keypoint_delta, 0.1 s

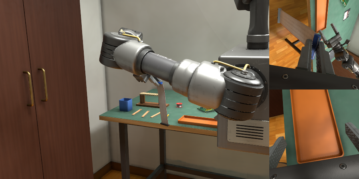R 413 496 1535, -62 71 34, 48 0 88, 110. L 88 275 1347, 53 71 47, 53 -71 47, 10. Camera 556, -1 22 98, 100 4 0

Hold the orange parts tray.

R499515501 L500500500495507495505493505
